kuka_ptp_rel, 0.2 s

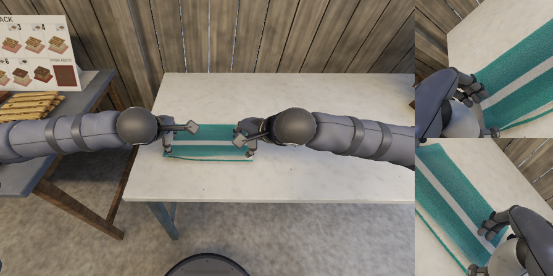R joints 77 50 -81 132 47 -76 65, 465 -113 64, 5 2 -100, 95 32 6, 45, tips 15 17 124, 24 76 126, 6 77 125, -10 40 66, -21 39 60. L joints 78 44 -83 130 43 -90 84, 479 114 64, 6 -2 -100, -100 0 -6, 45, tips 15 -17 124, 21 -77 125, 4 -77 125, -13 -77 122, -28 -80 110. Torso joints 556. Base. Head 0 49. Camera 128 0 485, 66 0 -75, 0 -100 0

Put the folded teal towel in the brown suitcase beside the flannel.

R: PTP_REL {A1 0.07, A2 -0.20, A3 0.00, A4 -0.41, A5 0.27, A6 0.37, A7 -0.73}
R: GRIP(45.3)
L: PTP_REL {A1 0.04, A2 -0.19, A3 0.12, A4 -0.32, A5 0.07, A6 -0.10, A7 0.00}
L: GRIP(45.8)
